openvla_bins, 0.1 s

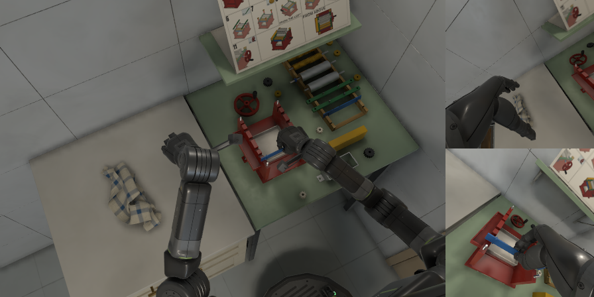R 201 -1 1297, -3 33 94, -43 -86 29, 0, tips 15 41 123, 24 52 125, 7 53 125, -10 43 56, -22 42 51. L -84 28 1026, 3 42 91, 54 76 -37, 96, tips 15 12 123, 21 -106 124, 4 -106 125, -13 -107 122, -28 -104 102. Base. Camera 1329, -3 -42 -91

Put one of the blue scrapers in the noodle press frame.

129 129 130 128 127 127 0 128 128 128 128 128 128 128 128 128 128 128 128 128 128 128 128 128 128 128 128 128 255 128 128 128 128 128 128 128 128 128 128 128 128 128 128 128 128 128 128
